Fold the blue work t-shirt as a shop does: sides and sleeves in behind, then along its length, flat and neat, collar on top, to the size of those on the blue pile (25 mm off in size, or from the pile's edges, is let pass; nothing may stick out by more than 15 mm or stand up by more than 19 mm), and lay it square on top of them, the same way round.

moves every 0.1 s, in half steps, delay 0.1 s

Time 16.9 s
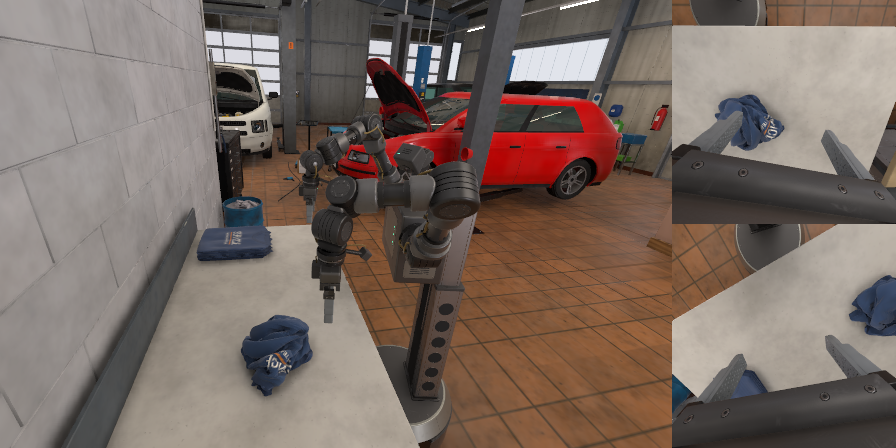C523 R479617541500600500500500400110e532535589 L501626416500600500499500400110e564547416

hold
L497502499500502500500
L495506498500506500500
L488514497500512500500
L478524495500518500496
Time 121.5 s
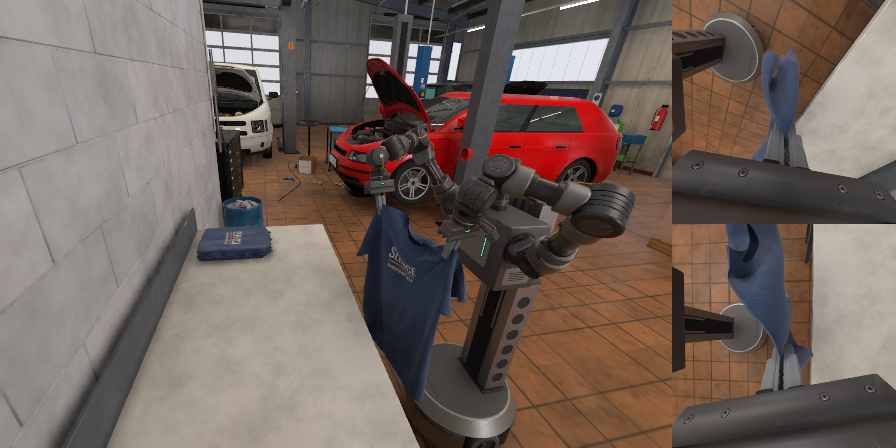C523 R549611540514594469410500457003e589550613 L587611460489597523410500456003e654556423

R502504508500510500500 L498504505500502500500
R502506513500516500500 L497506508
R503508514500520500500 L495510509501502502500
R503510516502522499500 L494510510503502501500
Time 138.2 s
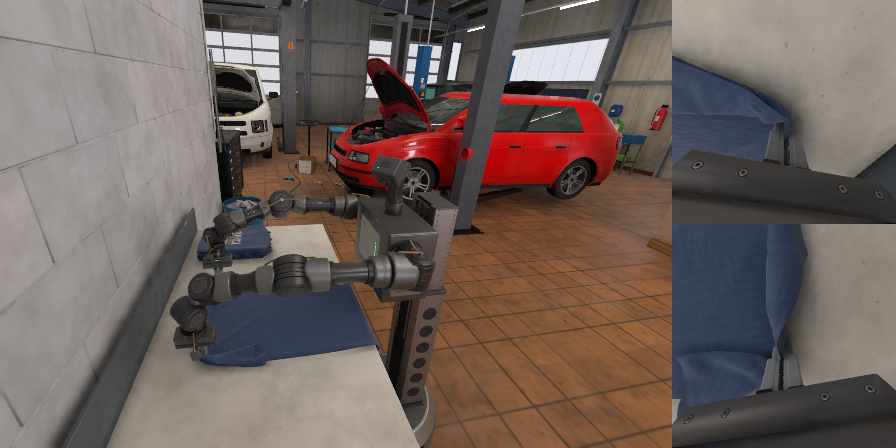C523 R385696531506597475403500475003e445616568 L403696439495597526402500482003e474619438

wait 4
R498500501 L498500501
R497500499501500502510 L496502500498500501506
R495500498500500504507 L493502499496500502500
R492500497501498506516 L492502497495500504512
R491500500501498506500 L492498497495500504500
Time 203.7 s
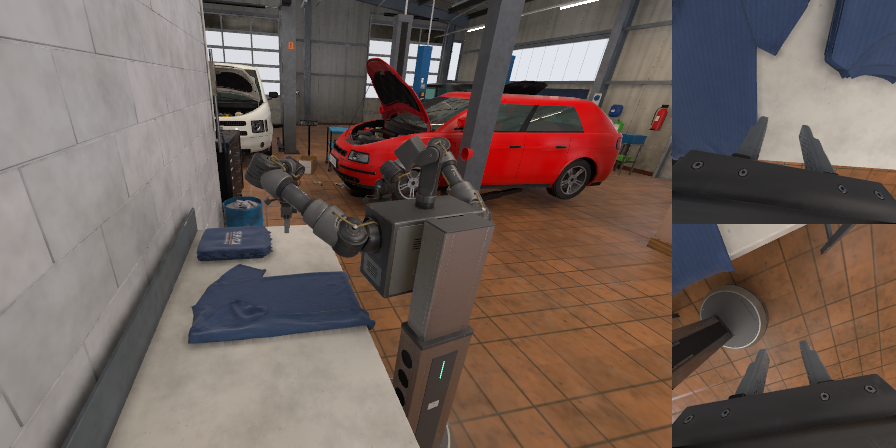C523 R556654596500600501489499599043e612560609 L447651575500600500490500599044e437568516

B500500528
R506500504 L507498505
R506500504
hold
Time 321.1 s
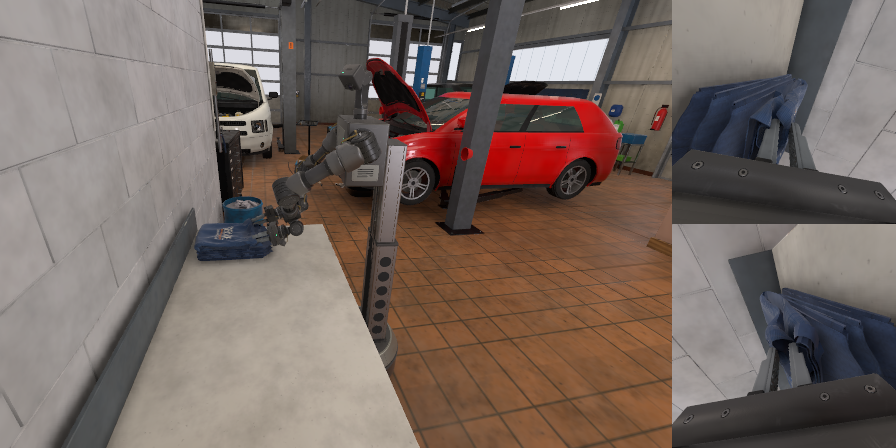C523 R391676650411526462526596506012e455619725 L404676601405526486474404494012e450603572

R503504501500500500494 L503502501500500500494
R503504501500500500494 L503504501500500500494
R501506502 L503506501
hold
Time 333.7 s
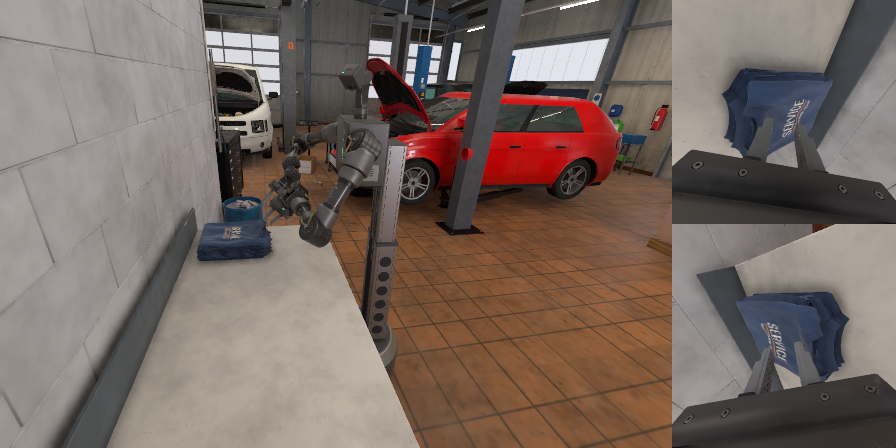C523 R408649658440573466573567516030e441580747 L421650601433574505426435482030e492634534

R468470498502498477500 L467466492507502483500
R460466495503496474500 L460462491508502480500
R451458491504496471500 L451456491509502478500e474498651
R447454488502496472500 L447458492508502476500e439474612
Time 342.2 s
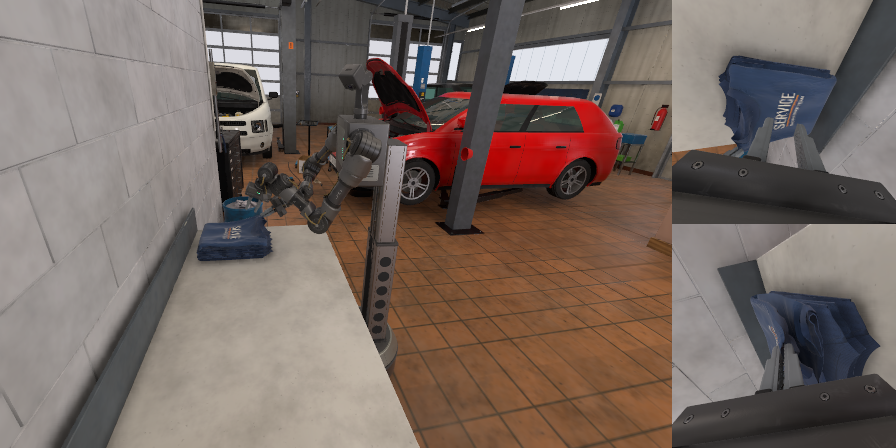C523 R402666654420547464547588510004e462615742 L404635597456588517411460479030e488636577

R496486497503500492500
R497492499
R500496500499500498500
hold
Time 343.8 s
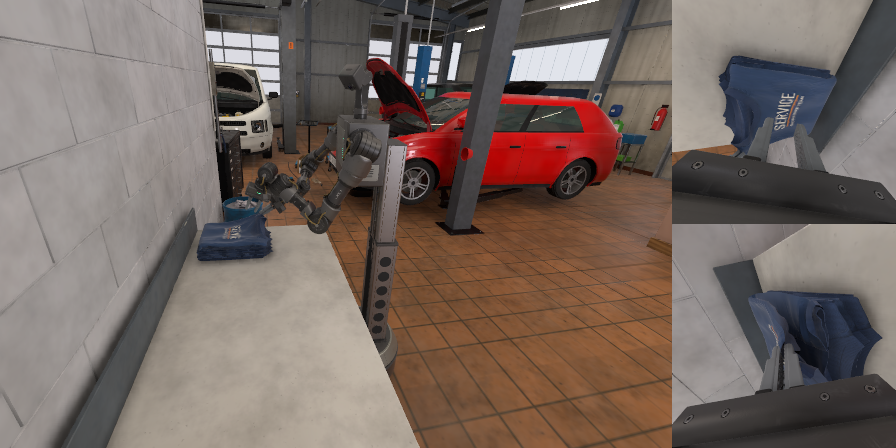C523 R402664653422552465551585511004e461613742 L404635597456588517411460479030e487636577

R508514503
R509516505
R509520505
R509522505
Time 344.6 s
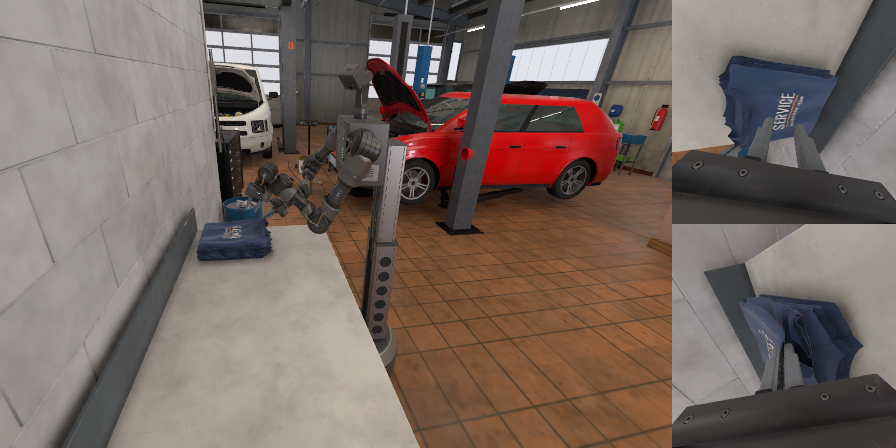C523 R405671655422552465552585512004e464616742 L404635597456588517411460479030e487636577

R501522502
R498522501499500503500
R498522501
R496520500499500503500
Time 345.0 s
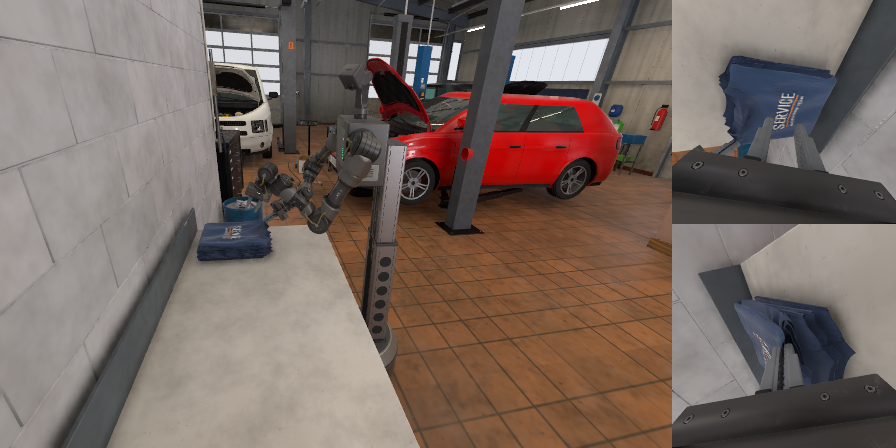C523 R404677655422551465551585512004e465618740 L404635597456588517411460479030e487636577

R496516500499500503500
R496512500e496502493
R497508499501500502500
hold
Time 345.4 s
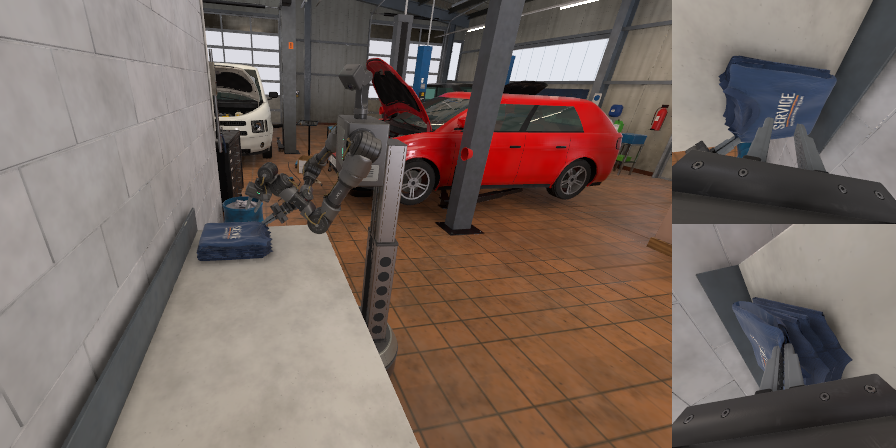C523 R403679655421550465549586511004e465619739 L404635597456588517411460479030e488636577

hold
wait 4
R499500503
hold
hold
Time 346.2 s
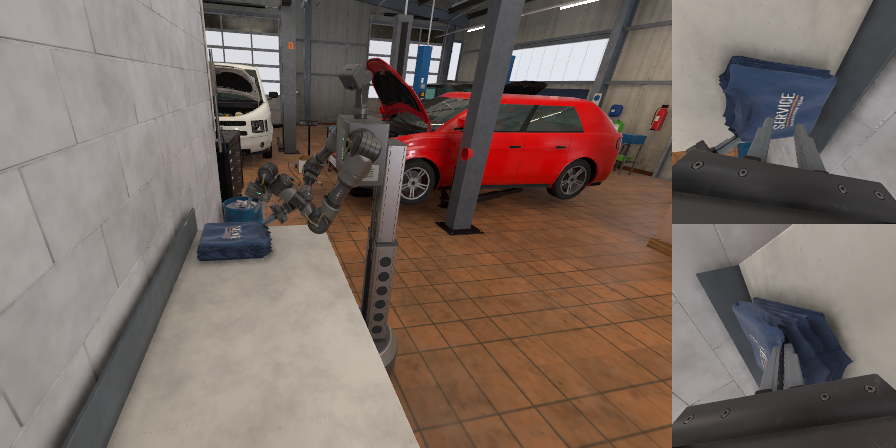C523 R403680656421550465549586512004e465619739 L404635597456588517411460479030e488636577

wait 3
R499500498498500501510
R499498498499498503500
R499496498497498504517
R503494501498500505500
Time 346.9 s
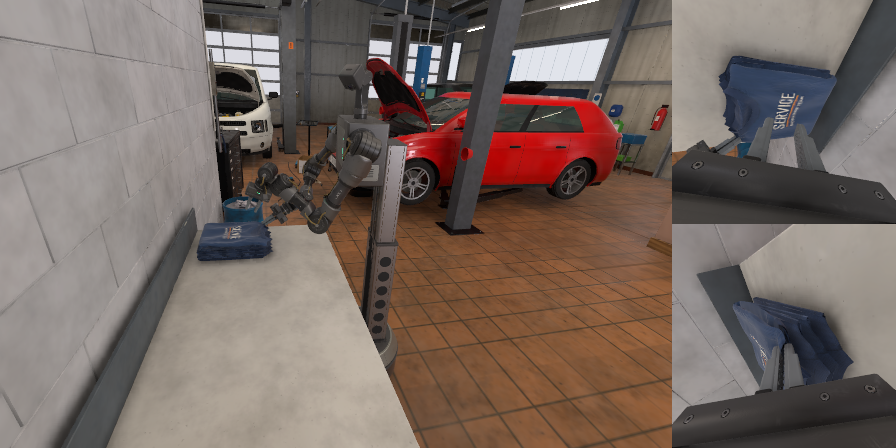C523 R403679655420549464548587511016e465619739 L404635597456588517411460479030e488636577

R505494502498500505505
R512494503498500505500
R519494506
R529496508499500503500
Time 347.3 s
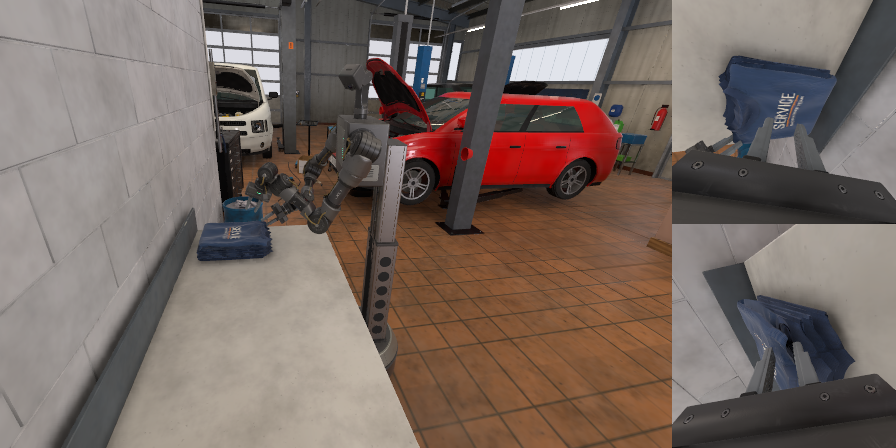C523 R404678656419546463545589510026e467620739 L404635597456588517411460479030e488636577

R533494508501500502504
R533492508
R529488508499500498500
R517480507500500491500
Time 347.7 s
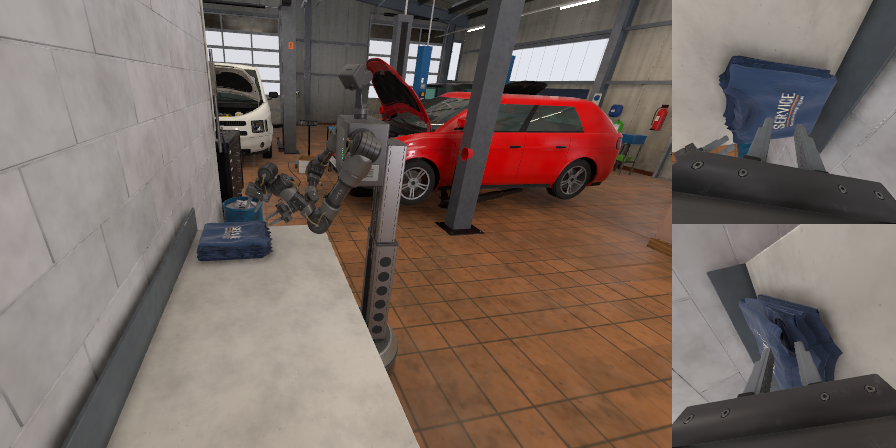C523 R411677658419545463544589510030e471621742 L404635597456588517411460479030e488636577

R506466504502498481500e473458531
R498446501504496476500
R496434502505496473500
R496430500504496471500
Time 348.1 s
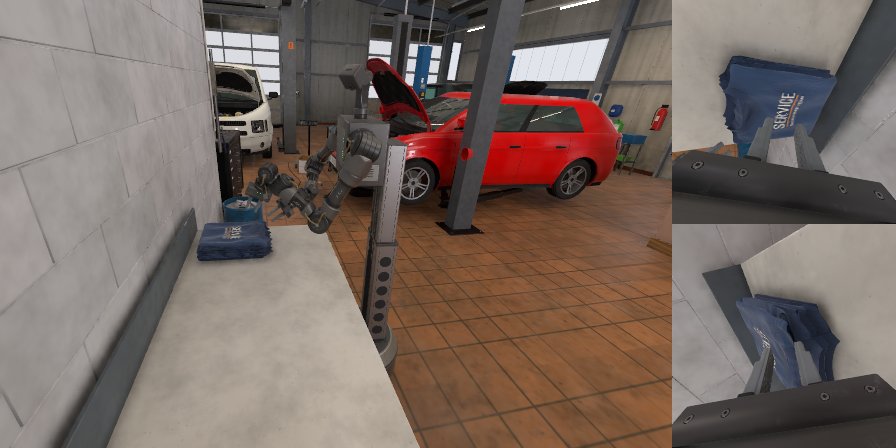C523 R413669659426555463555582512030e465611749 L404635597456588517411460479030e488636577

R495434498504496471500e427392529
R488442499503496474500e408376507
R479448499503498474500e404374487
R469450500505498473500
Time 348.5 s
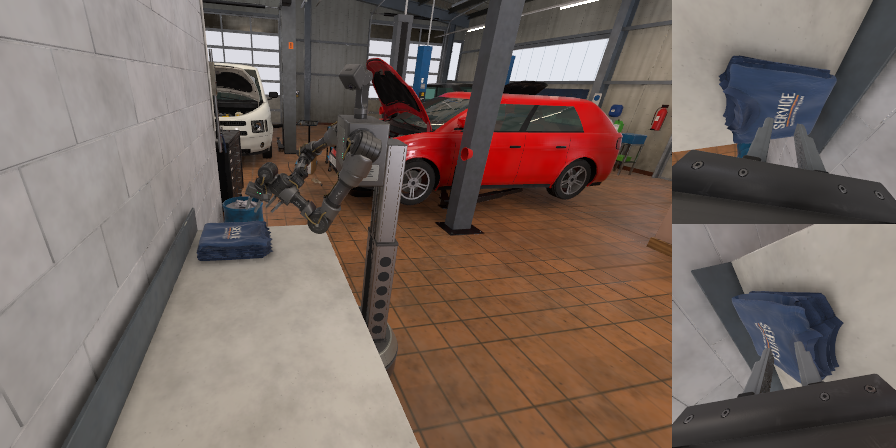C523 R411656658438568462569571515030e449589751 L405635597456588516411460479030e487636577

R461446497506498471500
R451444495507498468500
R445444493507500468500
R443446492506500471500
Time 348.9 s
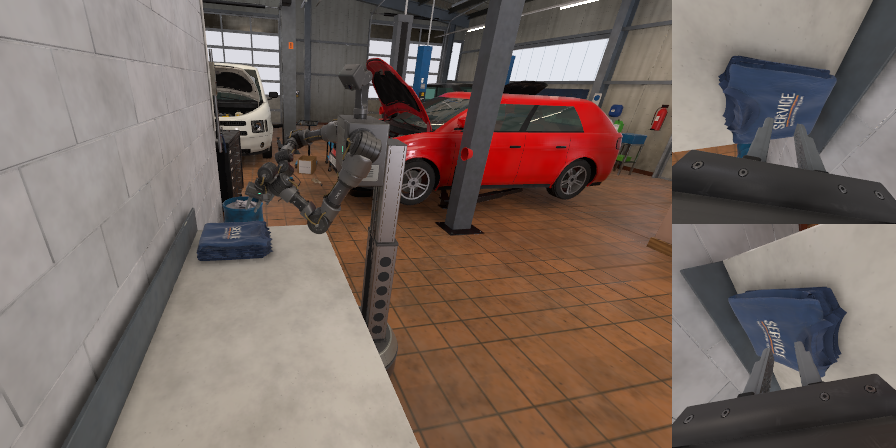C523 R403645657453580463581556518030e436570744 L404635597456588517411460479030e488636577

R446452489506500475500
R457464490504498480500
R472476494501498488500
R486488498
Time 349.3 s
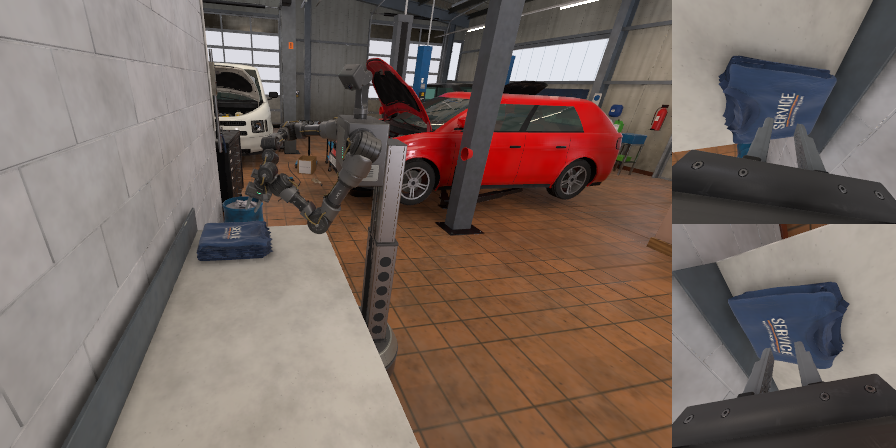C523 R393636655466588465588542520030e431561737 L404635597456588517411460479030e488636577

R496494500501500497500
hold
hold
R499502498
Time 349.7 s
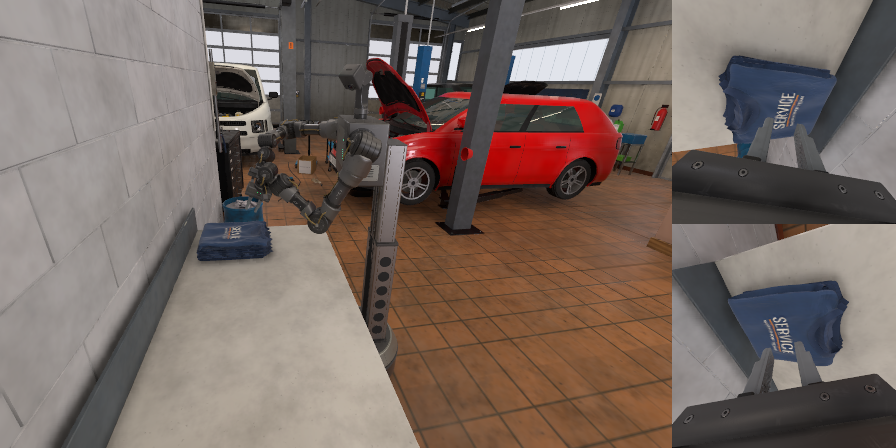C523 R392635655468588466589540521030e431560736 L404635597456588517411460479030e488636577

R497502499
R495506498503502501500
R488510495504502500500
R478518486508502498500
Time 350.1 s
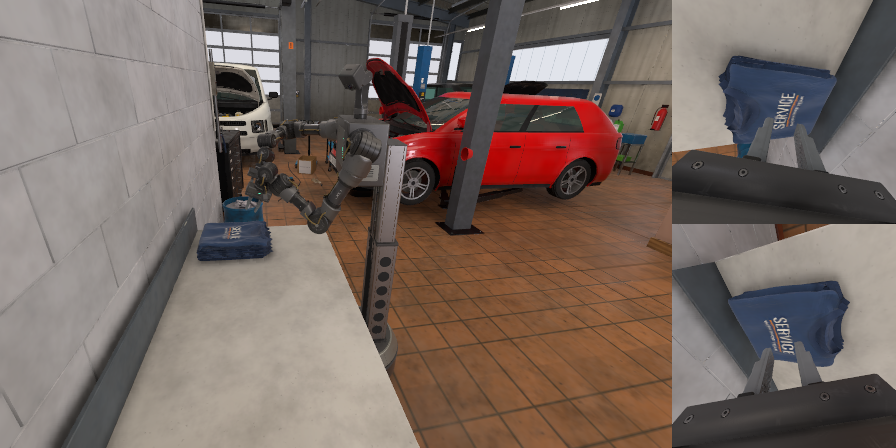C523 R391636655468589467589540520030e430561735 L404635597456588517411460479030e488636577

R469526482511504495500
R460532477515504495500e471498427
R457536476517504494500
R455534475517506494500
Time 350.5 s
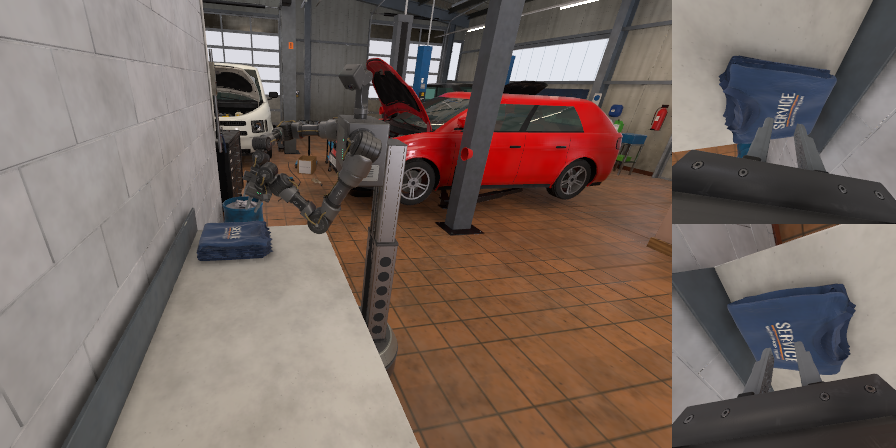C523 R385641652470592473591536521030e426561726 L404635597456588516411460479030e488636577

R457536476517506494500
R455536475516506497500
R455536477518504496500
R455536477517506494500
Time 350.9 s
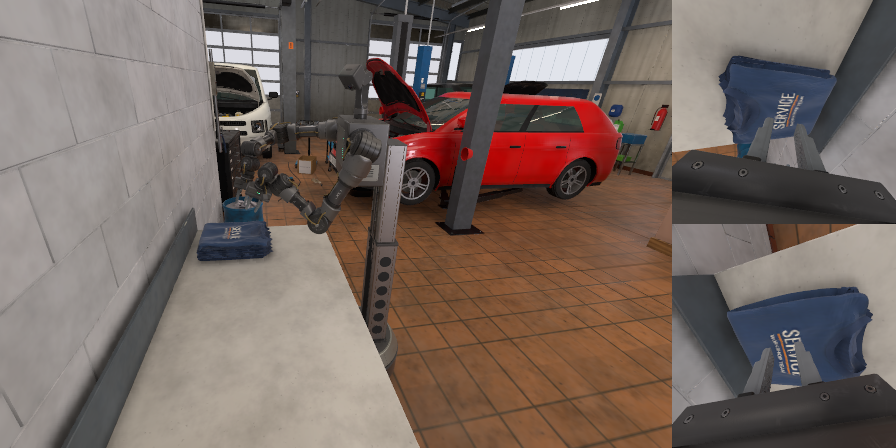C523 R376648647473595486593530522030e422563708 L404635597456588516411460479030e487636577

R455534475517506494500
R460532477516504497500
R467524483513504498500
R478518491508504498500
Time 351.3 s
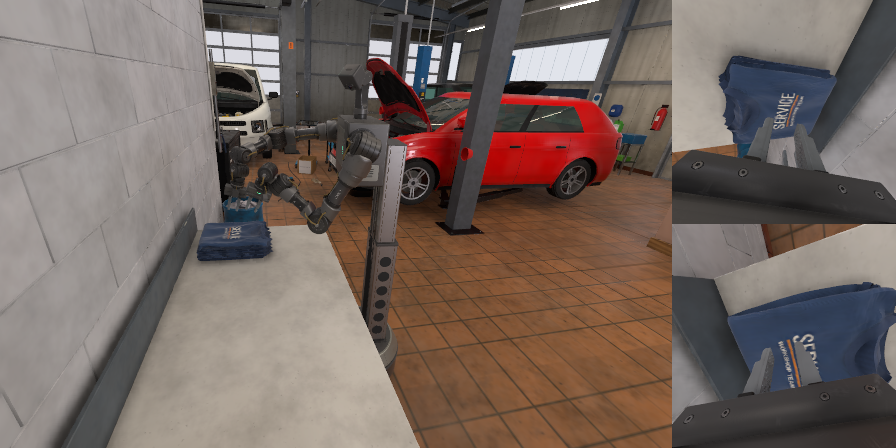C523 R366656641477597499595523522030e422567681 L404635597456588517411460479030e487636577

R487510495504502500500
R493502499503500501500
R497500499
hold
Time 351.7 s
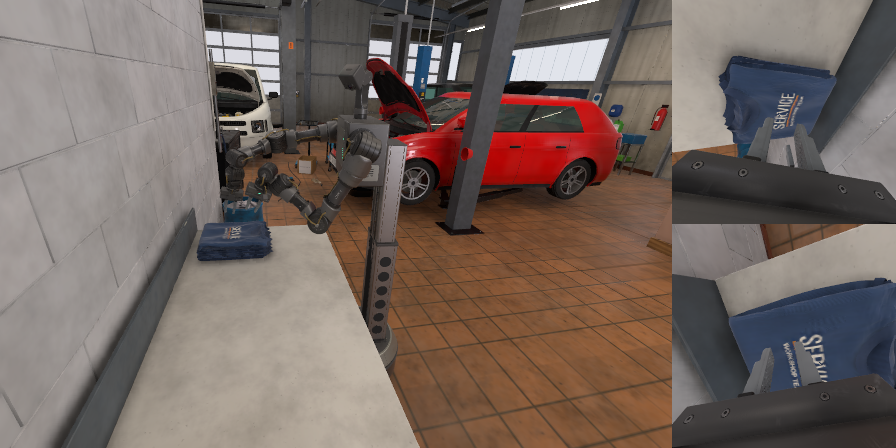C523 R364658640478597502595521521030e423568675 L404635597456588517411460479030e487636577

hold
R501500506496500497503
R501500515493500495510
R500502527485498492500
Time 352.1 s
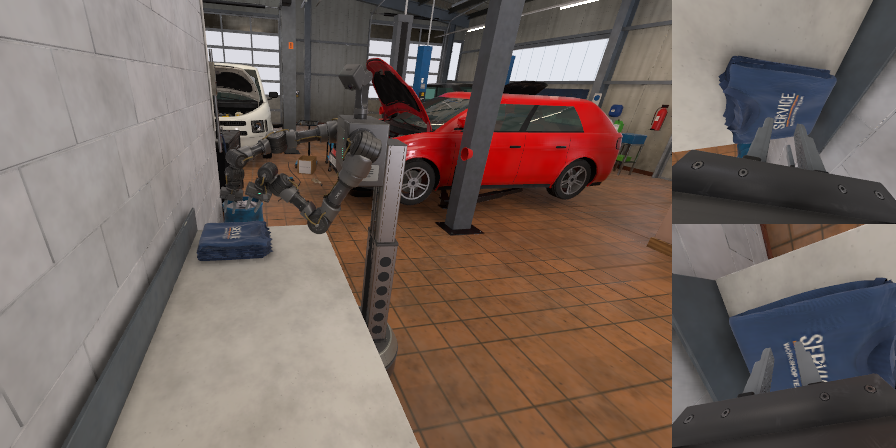C523 R364658641479598501596521521030e423568676 L404635597456588517411460479030e488636577

R502502537478496486517
R502502546470494484500
R503502547466494481511
R506504548465494479500
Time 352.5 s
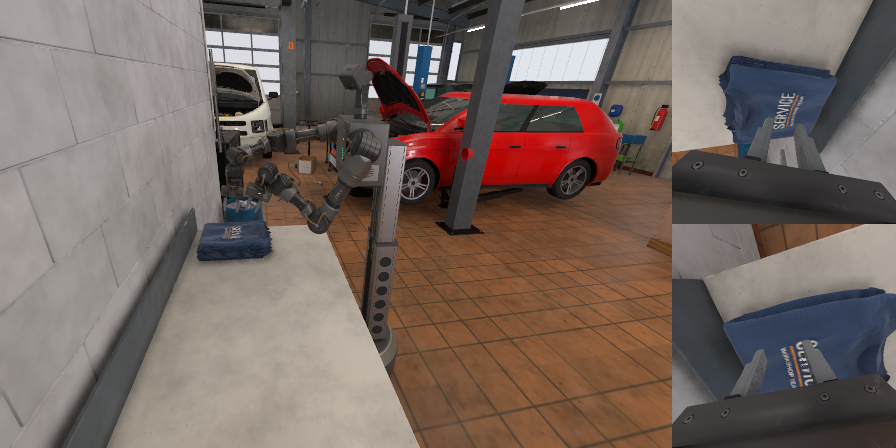C523 R364658647487598487596516521051e422569687 L404635597456588517411460479030e487636577

R506506544465496479511
R507510541465496479500e505520506
R508516539465498479508e508532485
R510518533467498483500e511542486
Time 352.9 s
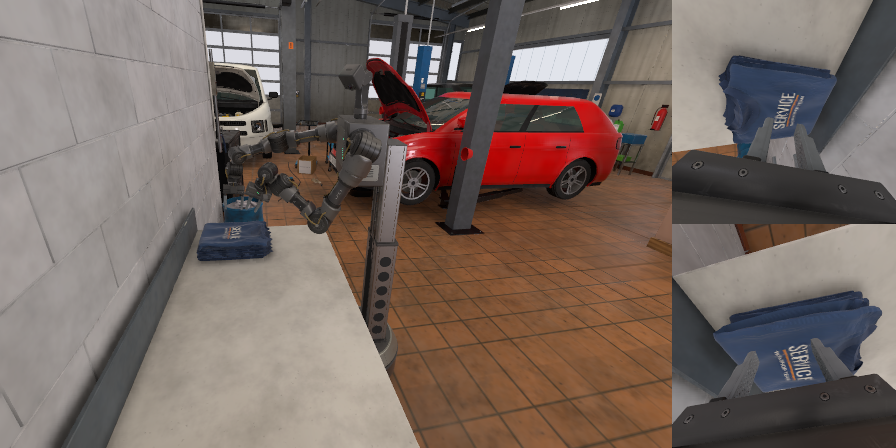C523 R365660658503592461597506522079e422574693 L404635597456588517411460479030e488636577

R511516526471500487503e513546496
R510512520480500490500e509534505
R508508512488498493500
hold
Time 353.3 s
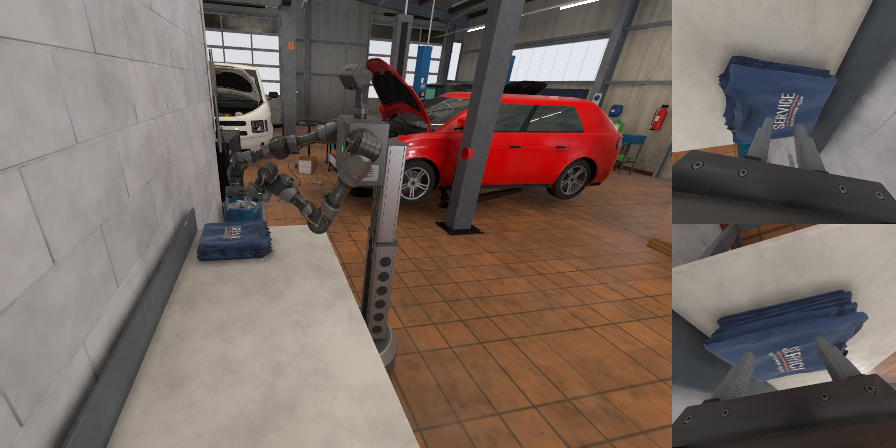C523 R367663663511583445598501522084e424581693 L404635597456588517411460479030e488636577

R500502500497500499500
R499500498
hold
hold
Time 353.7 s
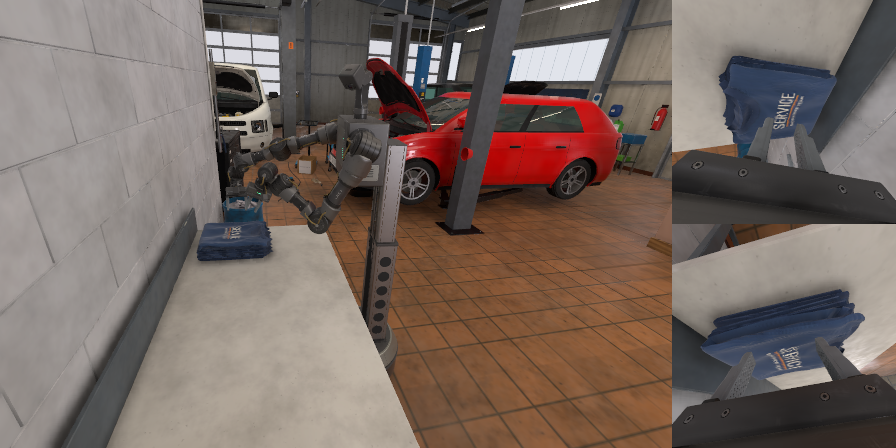C523 R367664663513582444598500522084e425582693 L404635597456588517411460479030e488636577

hold
R500504500 L500504500
R500516500e500516500 L500516500e500516500
R500532500e500532500 L502532499e500534500
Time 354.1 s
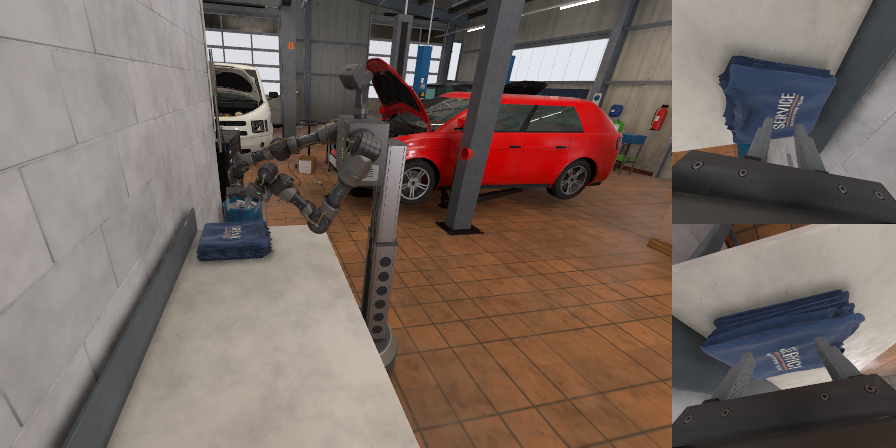C523 R367664663512582444598500522084e425582693 L404636597456588517411460479030e488636577

R500548500e502548499 L500548500e503546501
R498554501e503552496 L498552501e504546500
R500552500e503550496 L500550500e504546500
R502544499e500544500 L502544499e502544499
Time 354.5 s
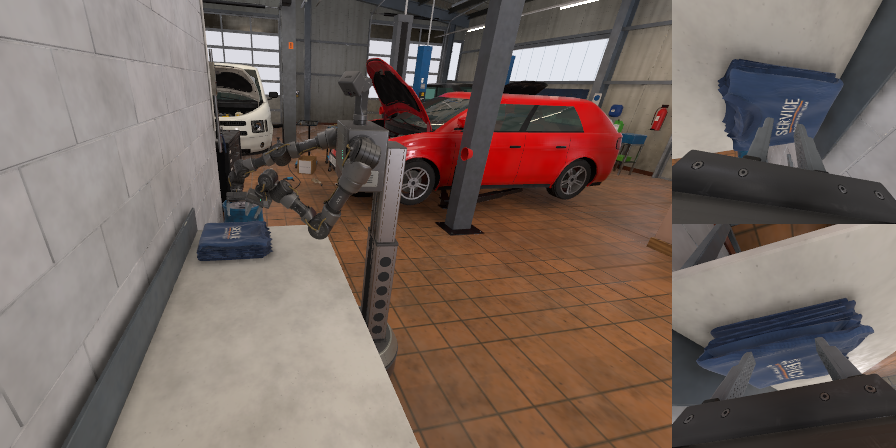C523 R367674663513582444598500522084e425593692 L404646597456588517411460479030e489646577

R499538498e498540501 L502540499e500542500
R500538500e498540501 L500540500e498542501
R500532500e496532502 L500532500e494540501
R500518500e496518502 Le493526499
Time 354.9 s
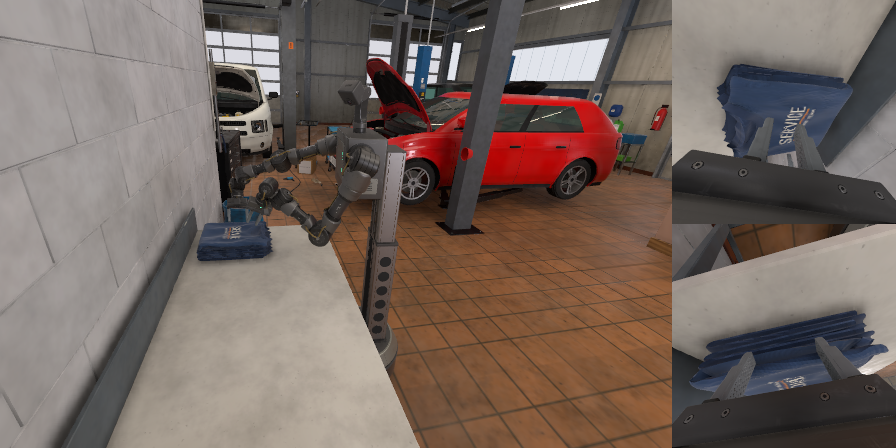C523 R367681663512582444598500522084e425599693 L405653597456588517411460479030e489653577

Re496504502 L500502500
hold
hold
hold
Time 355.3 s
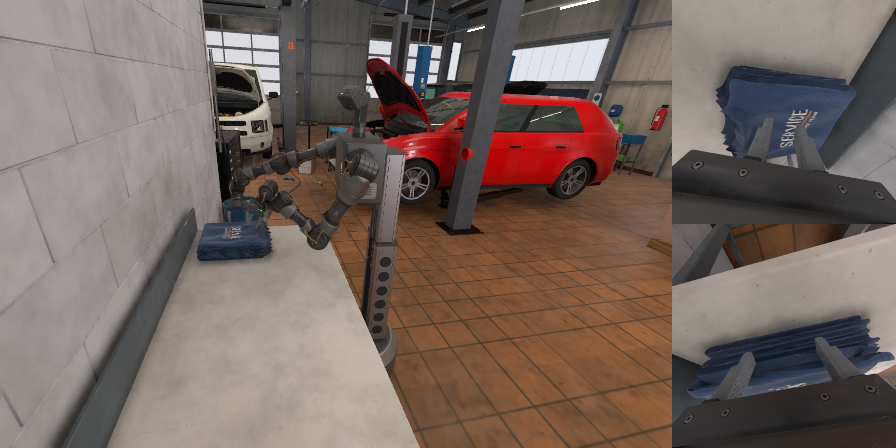C523 R367684663512582444598500522084e424602693 L404655597456588517411460479030e487656577

hold
R499502498
R500502496
R503502492
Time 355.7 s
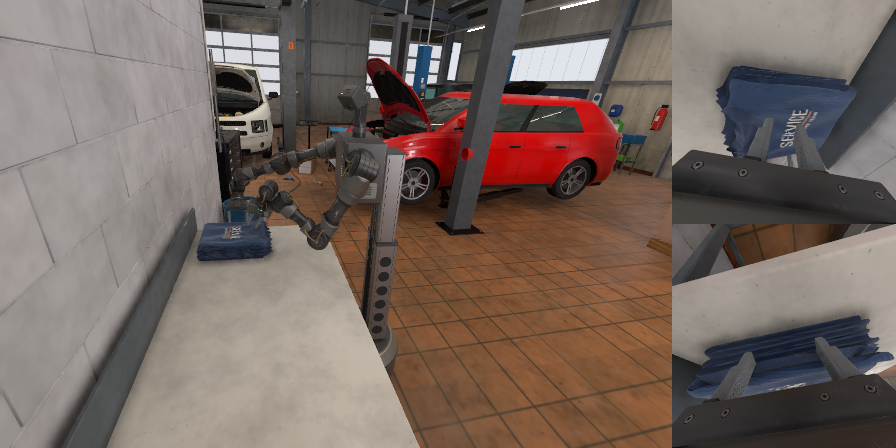C523 R367684663512582444598500522084e425602693 L404655597456588517411460479030e487656577

R504504489
R505504487
R503502483
R503500483
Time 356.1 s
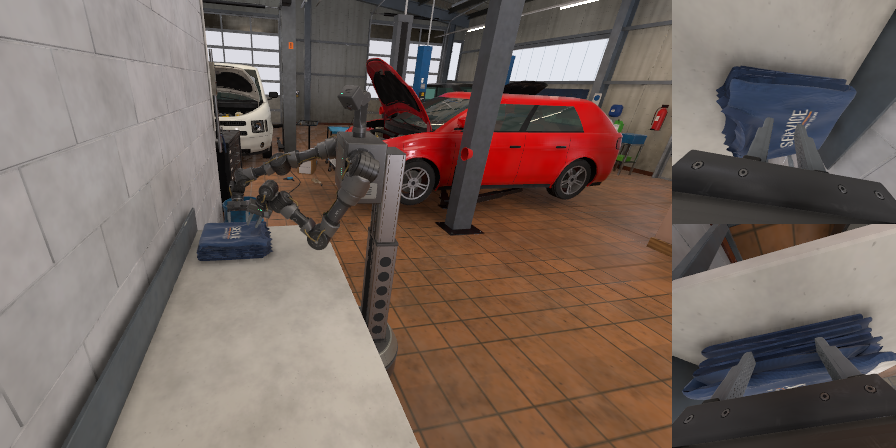C523 R368685661513582444598500522084e425602692 L404655597456588517411460479030e487656577

R503500483
R505500482
R505500482
R504498485
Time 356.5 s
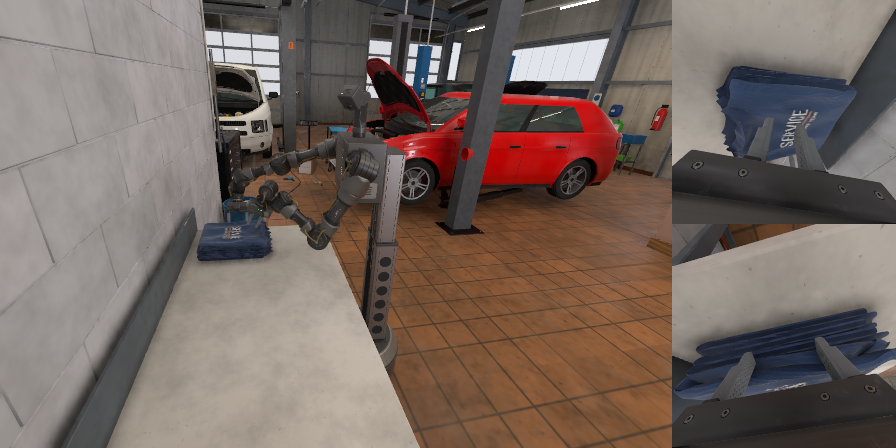C523 R368685657512582444598500522084e425602690 L404655597456588517411460479030e487656577

R505498487
R504500489
R503500492
hold
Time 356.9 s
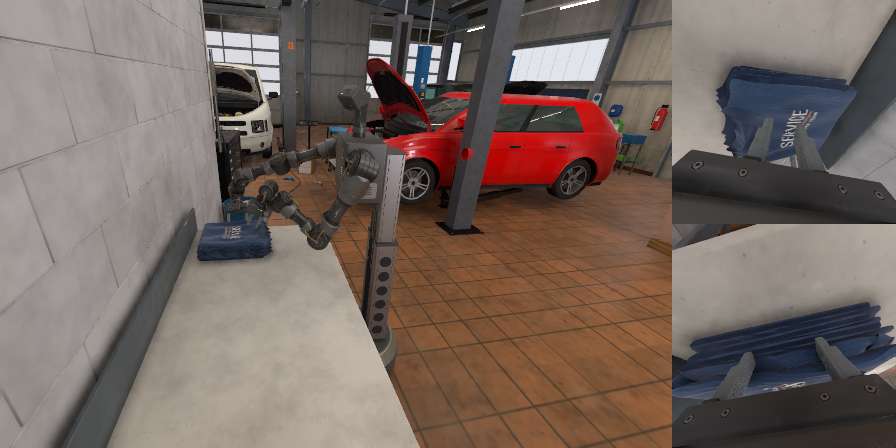C523 R369684655512582444598500522084e424601690 L404655597456588517411460479030e487656577

hold
hold
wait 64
R501502502
R501502506
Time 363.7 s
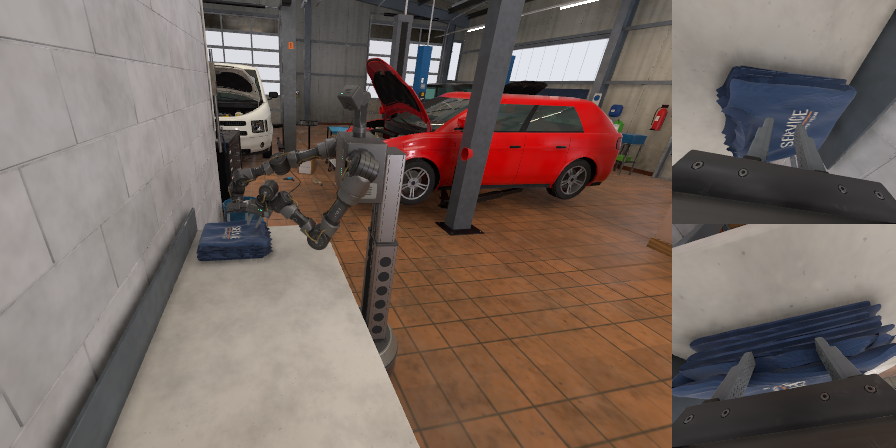C523 R369684655512582444598500522084e424601690 L404655597456588517411460479030e487656577

R499500516
R498498523
R495496527
R494494528502498499497
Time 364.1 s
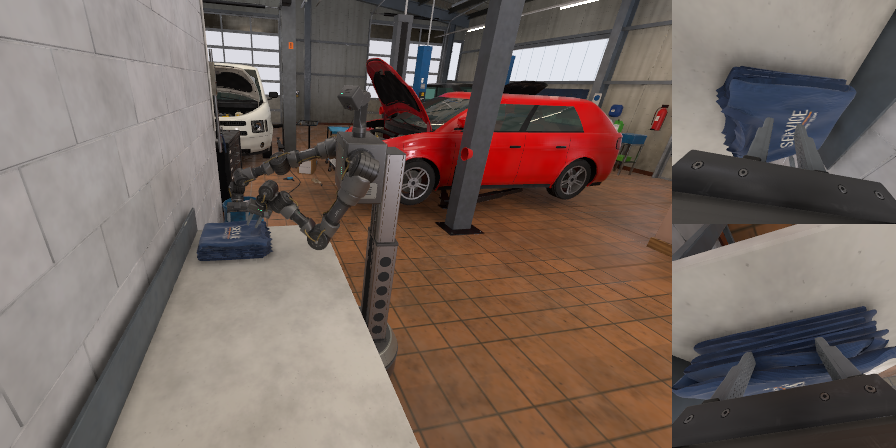C523 R368684659513582444598500522084e424601692 L404655597456588517411460479030e487656577

R493490526504498498497
R493486521507500501500
R491474518515500504494
R490460516523500506486e488452493
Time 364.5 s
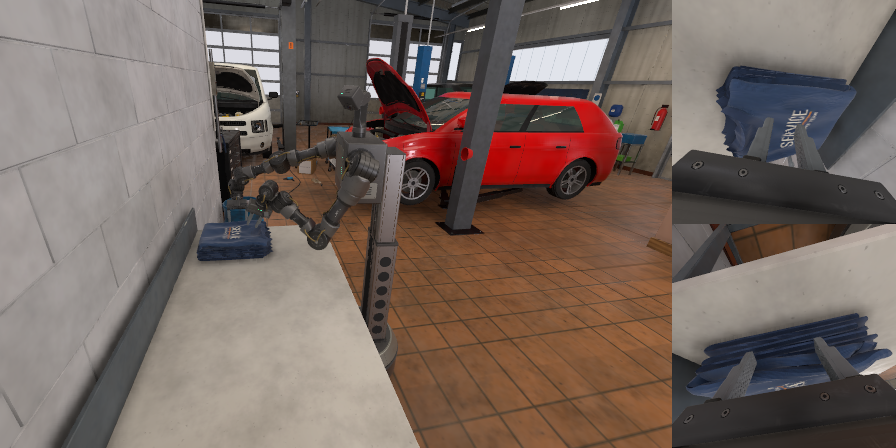C523 R367681663512585449597499522075e423598693 L404655597456588517411460479030e487656577

R491452513526500507500
R496456506527502509493
R500460500525502510500e491456531
R498460492524500513493e495456554
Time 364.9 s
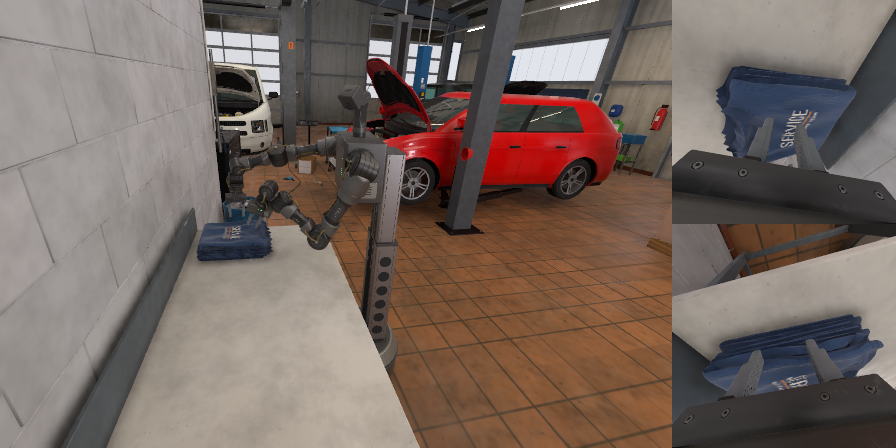C523 R365672665506593464598502521060e421588694 L404655597456588517411460479030e487656577

R497464484523500515500
R496464473524502517492
R498466459524504517500
R497468448523504515493
